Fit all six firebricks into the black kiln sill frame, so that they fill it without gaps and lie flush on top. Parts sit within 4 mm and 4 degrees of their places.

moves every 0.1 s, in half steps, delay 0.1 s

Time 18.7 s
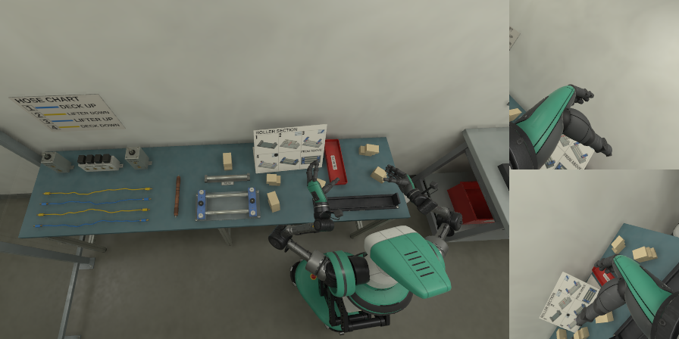C566 R662794378415512551551542575096t515488623i521606624m504606625r487607622l472604602e751835331 L575751361554507584578533447096t515512623i521394624m504394625r487393622l472396602e531833309

hold
R501496498 L501496498
R501486498e505484493 L501486496e508492503
R501474496e507468488 L502476494e511482504
R501462496502500501500e509454480 L500464494502500501500e513474498
R500458494e507452479 L500458494e512468496
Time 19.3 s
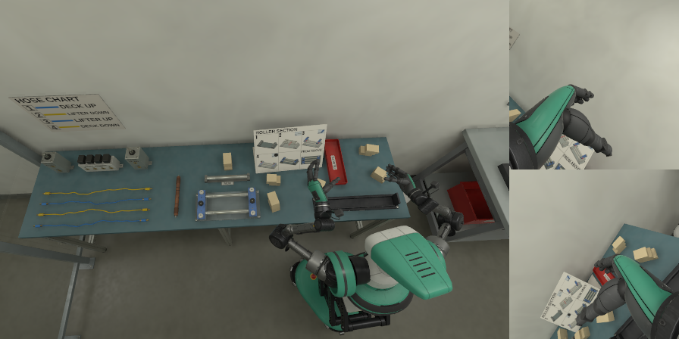C566 R662791378415511551551542575096t515488623i521606624m504606625r487607622l472604602e751832330 L575748361554507584578533447096t515512623i521394624m504394625r487393622l472396602e533831309

R499448497e505444481 L499448496e515456495
R501442498e502440484 L501442498e516450497
R500444500e501440485 L502442501e516450497
R500448500e501444485 L502446501e512452496
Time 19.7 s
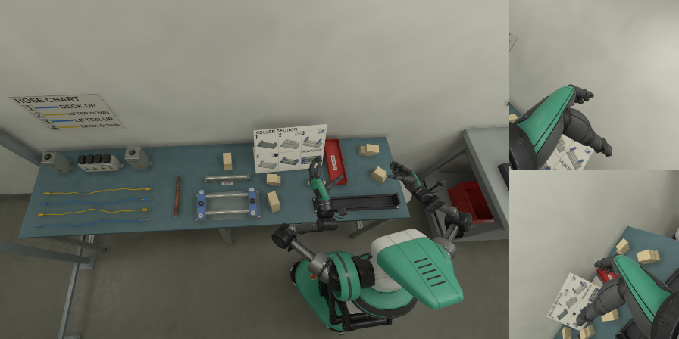C566 R663779377415511551551542575096t515488623i521606624m504606625r487607622l472604602e752818326 L575736360554507584578534447096t515512623i521394624m504394625r487393622l472396602e536819309

R500454500e503448486 L500454500e511458493
R500458500e503454486 L499458502e509464493
R500456500e503454486 L499458502e509462493
R500458500e503454486 L500458500e510464491
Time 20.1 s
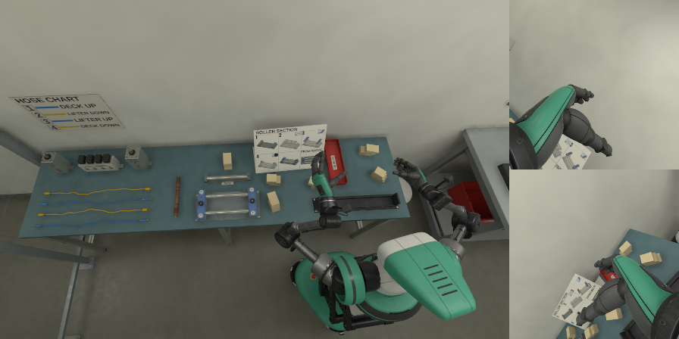C566 R663770377415511551551542575096t515488623i521606624m504606625r487607622l472604602e753810324 L575727360554507584578534447096t515512623i521394624m504394625r487393622l472396602e538813308

R500458500e503452486 L500456500e509462493
R500458500e502454488 L500458500e509462493
R502456501e502454490 L499458502e510460495
R499458502e502456490 L499458502e510462495
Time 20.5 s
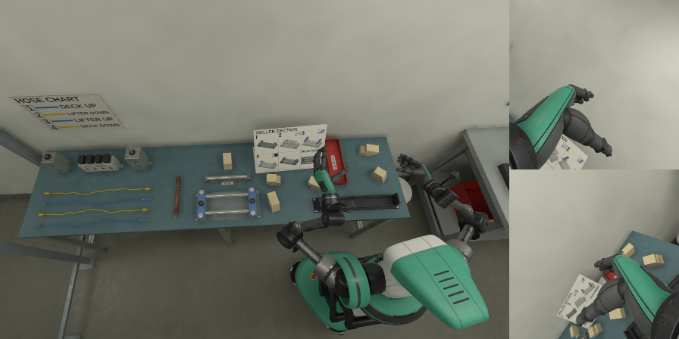C566 R663762377415511551551542575096t515488623i521606624m504606625r487607622l472604602e753800321 L575719360554507584578534447096t515512623i521394624m504394625r487393622l472396602e540805306

R499458502e502454490 L501456503e510460495
R500454500e499450491 L502454501e510456497
R500456500e501452492 L500458500e510460497
R500460500e500456494 L500460500e510462497
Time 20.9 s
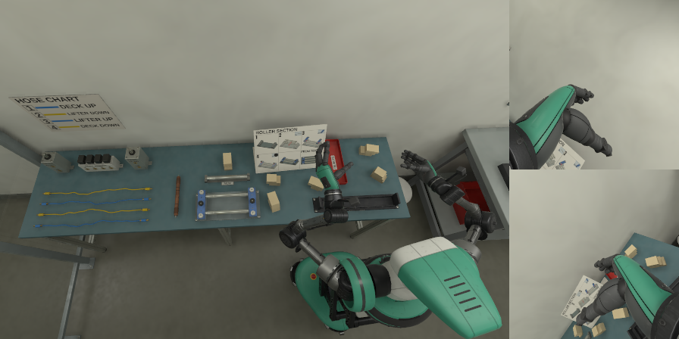C566 R663751378415511551551542575096t515488623i521606624m504606625r487607622l472604602e753788319 L575709360554507584578534447096t515512623i521394624m504394625r487393622l472396602e542795305

R499462502e500458494 L499460502e510462497
R499460502e500456494 L499458502e511462500
R500460500e500456494 L499460502e511462500
R500460500e499458496 L499460502e510462502
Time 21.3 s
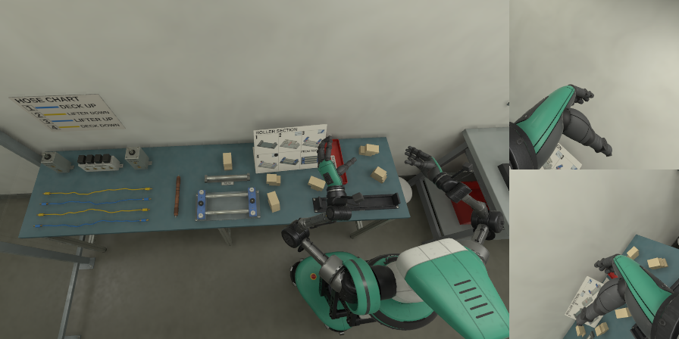C566 R662745378415511551551542575096t515488623i521606624m504606625r487607622l472604602e753782318 L575701361554507584578534447096t515512623i521394624m504394625r487393622l472396602e544789305

R502464501e499462496 L499464502e510466502
R500464500e499462497 L499466502e514468503
R499468502e502462494 L499470502498500499500e515472501
R499476502e503464491 L502476501e513478498
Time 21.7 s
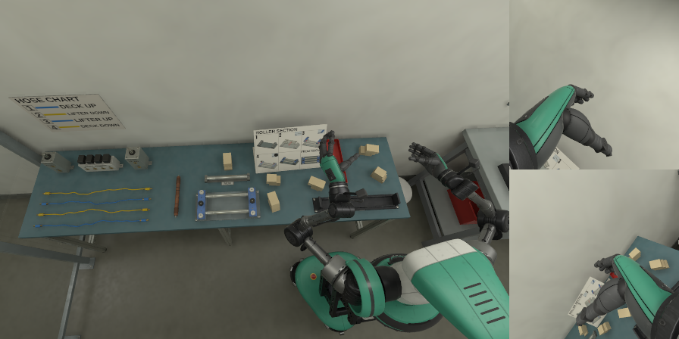C566 R662737378415511551551542575096t515488623i521606624m504606625r487607622l472604602e753774317 L575694361554507584578534447096t515512623i521394624m504394625r487393622l472396602e546782306

R502488501 L502486501e512488502
Le509500503
R500502500
hold
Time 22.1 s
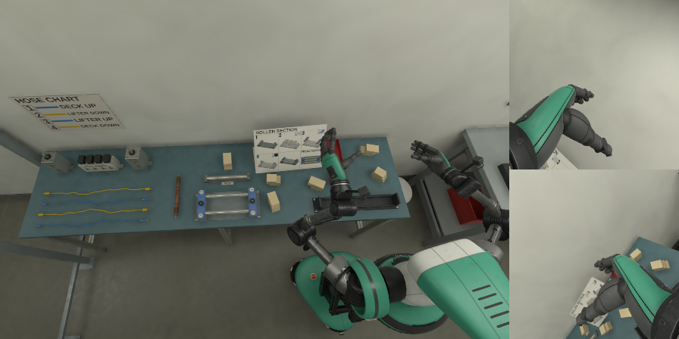C566 R663734378415511551551542575096t515488623i521606624m504606625r487607622l472604602e754770315 L575691361554508584578533447096t515512623i521394624m504394625r487393622l472396602e549780306

hold
hold
hold
R497498497497498501500
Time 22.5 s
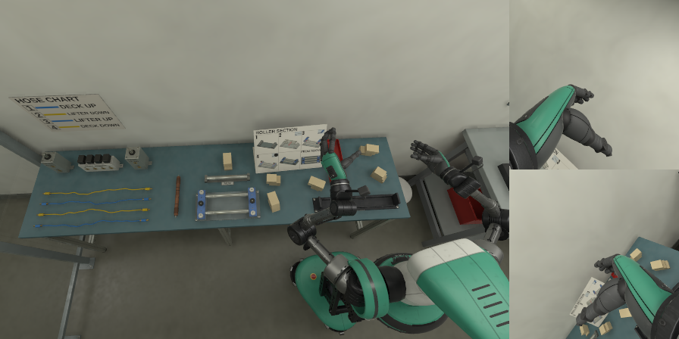C566 R662734378415511551551542575096t515488623i521606624m504606625r487607622l472604602e754770315 L575691361554507584578533447096t515512623i521394624m504394625r487393622l472396602e549779306

R489502496493494508500
R477506494489490517500
R465508490483484528500e498510499
R456506482476478538500e498510499
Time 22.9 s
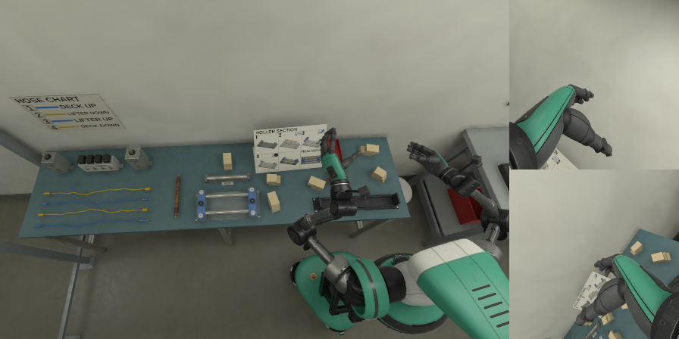C566 R658735377411505545540552575096t515488623i521606624m504606625r487607622l472604602e753771316 L575691361554507584578533447096t515512623i521394624m504394625r487393622l472396602e549779306

R449504475468474548500e499516497
R443500469459470560500e494522498
R444490467449468571500e495524496
R450480467439466580500e496530494
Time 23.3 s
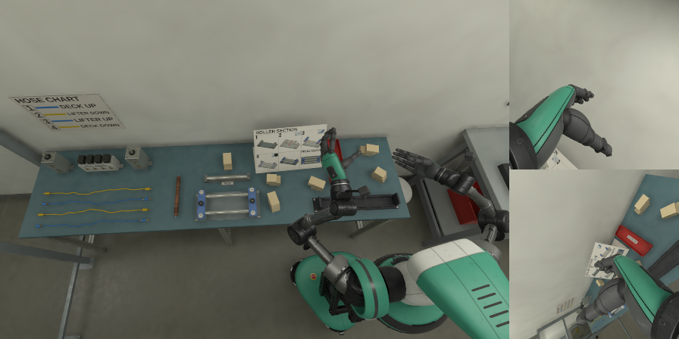C566 R648735371406483530507576564096t515488623i521606624m504606625r487607622l472604602e752774316 L575691361554507584578533447096t515512623i521394624m504394625r487393622l472396602e549779306

R463466472428466589500e494532494
R482454481419468596500e495538490
R503446499410470603500e493538489
R525444520401472609500e492542487
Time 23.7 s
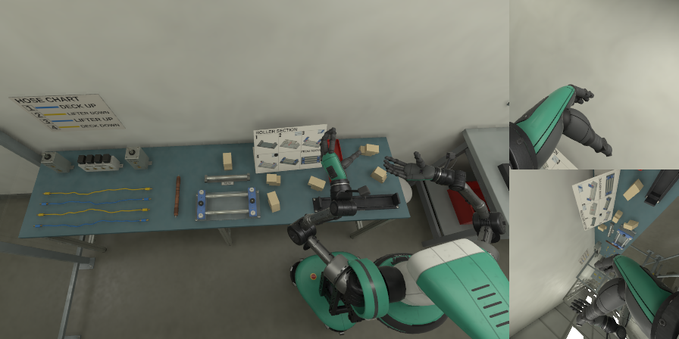C566 R642726367424443531444582515096t515488623i521606624m504606625r487607622l472604602e751780315 L575691361554507584578533447096t515512623i521394624m504394625r487393622l472396602e549779306

R549452547393474614500e493542485
R573468573388478617500e492544482
R592498599383482619500 L500500500
R605532615382486621500
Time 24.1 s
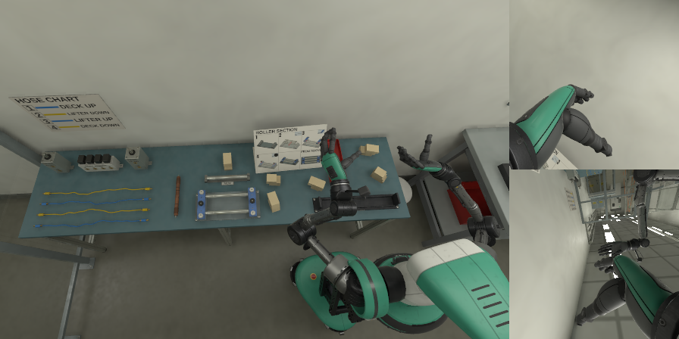C566 R655717379467438571407507464096t515488623i521606624m504606625r487607622l472604602e750788312 L575691361554507584578533447096t515512623i521394624m504394625r487393622l472396602e549779306

R615572622383490624500e488548474
R616612621384498622500e485550471
R610650608385506618500e487546470
R598678587390512611500e491538471
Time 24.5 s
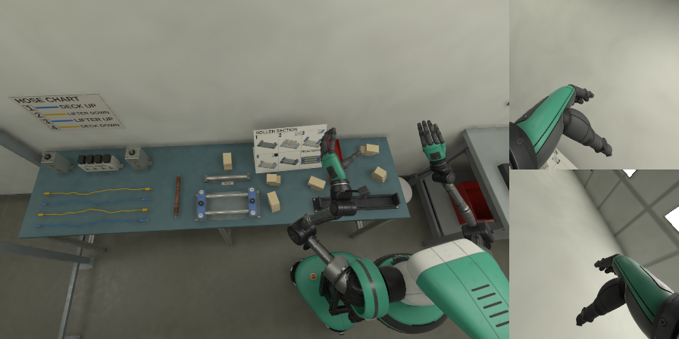C566 R678735404492497600446416493096t515488623i521606624m504606625r487607622l472604602e749796307 L575691361554507584578533447096t515512623i521394624m504394625r487393622l472396602e549779306

R586698561396518605500e492536469
R571704532402524594500e494532470
R557700506408528584500e493526472
R542690483414530573500e494524475
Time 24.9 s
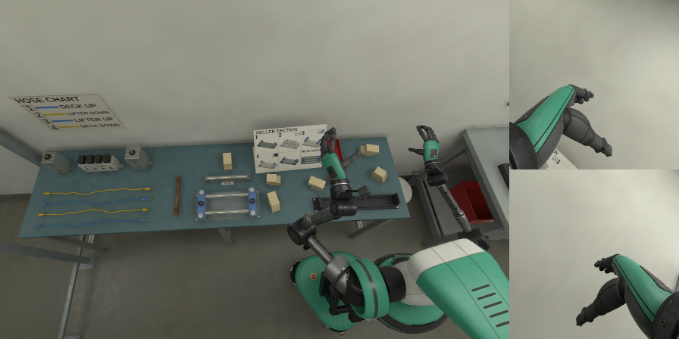C566 R694777414483557581513420559096t515488623i521606624m504606625r487607622l472604602e747803300 L575691361554507584578533447096t515512623i521394624m504394625r487393622l472396602e549779306

R529670466422530563500e496520477
R519646454430528551500e497516480
R511620451441524540500e495514483
R507592456451520529500e496510488
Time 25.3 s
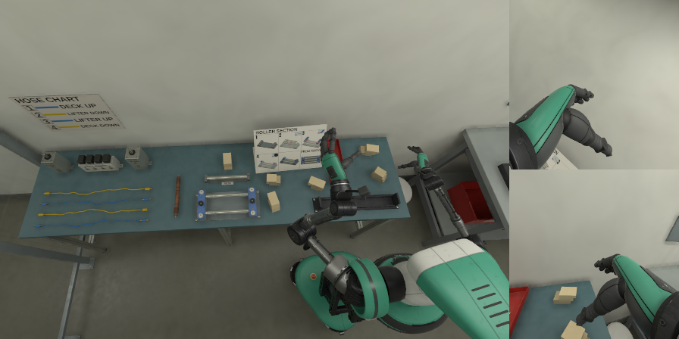C566 R699811406465580549551472581096t515488623i521606624m504606625r487607622l472604602e747808295 L575691361554507584578533447096t515512623i521394624m504394625r487393622l472396602e549779306

R505568463463516521500e497506490
R501542473476510513500e499504496
R501520485487504506500e501502498
R499508496495502502500
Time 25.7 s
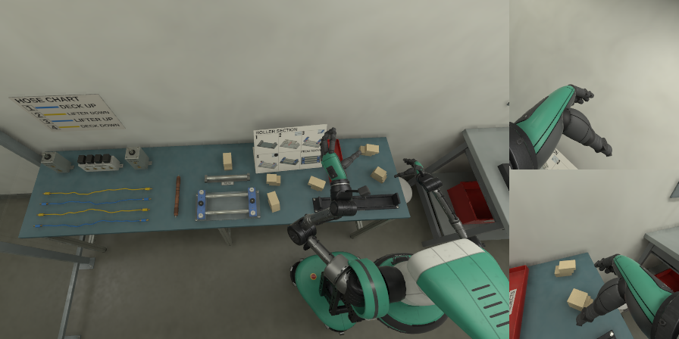C566 R700824399457584534561500579096t515488623i521606624m504606625r487607622l472604602e746810292 L575691361554507584578533447096t515512623i521394624m504394625r487393622l472396602e549780306

hold
hold
hold
R501536498t500505501i500495501m500495500r500495500l500497502 L495542490492504504500t500495501i500505501m500505500r500505500l500503502
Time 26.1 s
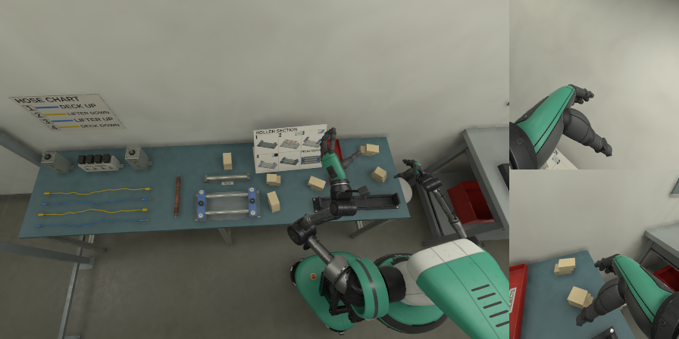C566 R700824399457584533562500579096t515488623i521606624m504606625r487607622l472604602e746810293 L575691361554507584578533447096t515512623i521394624m504394625r487393622l472396602e549779306

R501574498t500510501i500490501m500489500r500489500l500492504 L490586481485508505500t500490501i500510501m500511500r500511500l500508504
R499598497500498500500t500508501i500493501m500488500r500488500l500491504 L485612476481508506500t500492501i500507501m500512500r500512500l500509504
R499588497t500506500i500495500m500495500r500495500l501493503 L484612475479508505500t500494500i500505500m500505500r500505500l500507503
R501558498501500498500t500501500i500499500r500496500l501500500 L485612476478510507500r500504500l500500501
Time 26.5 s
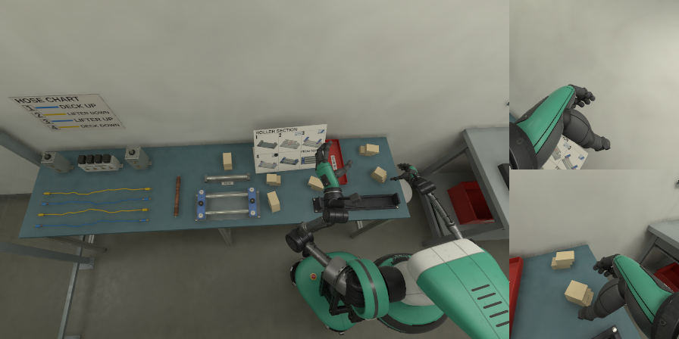C566 R700838399457584533561500579084t515497624i521597626m504595625r488595622l472596606e744813289 L573708358557517580575530441083t515503624i521403626m504405625r488405622l472404606e548790300

R501526498t500511501i500494501m500498500r500498500l500499501 L487612478478510507500t500490501i500505500m500502500l500501501
Rt500503500i500499500 L489610479480510508500t500498500i500501500r500502500
Rt500508500i500497500 L487610476480510508500t500492500i500503500
Rt501520499i500490500m500494500 L487610476480510510500t500502500i500501500
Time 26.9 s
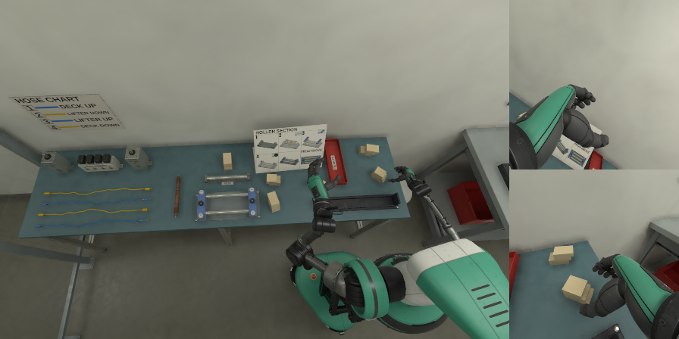C566 R700844399457584533561500579074t515504625i521593626m504593625r488593622l472595607e743814287 L570731353561530573569525432074t515497625i521407626m504407625r488407622l472406607e549805287

Rt500499500i500501500m500499500 L487612476480510510500t500503500
Rt500491500i500503500 L487612478480510510500i500499500
Ri500505499 L486612480480510510500
L486610480481510510500
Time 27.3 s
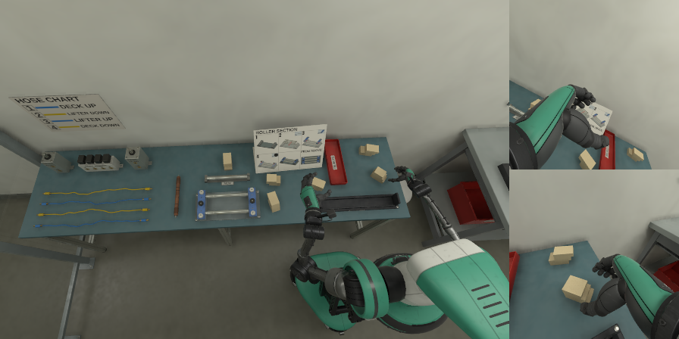C566 R700844399458584533561500579072t515505625i521592626m504592625r488593622l472594607e743814287 L567755348563544564563519425076t515498625i521408626m504407625r488407622l472406607e555818272

L487610478481510510500
L489612477481508510500
L490612475481508510500
L489612477481510512500e543516428
